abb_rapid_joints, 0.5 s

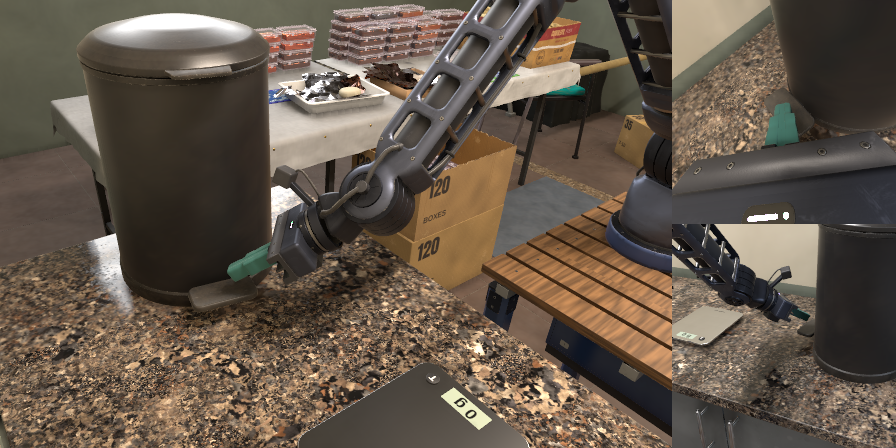R joints -76 37 7 101 -110 30 -52, 368 779 83, 53 64 -56, 77 -64 0, 0. Camera -191 1058 537, 67 -54 -52, -61 -79 4
MoveAbsJ [-75.7,36.7,7.4,101.5,-110.5,30.3,-52.0], vmax, fine, tool0;
g_MoveTo 0.0;

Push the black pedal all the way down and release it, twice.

MoveAbsJ [-75.1,39.8,8.0,101.1,-115.4,31.5,-47.3], vmax, fine, tool0;
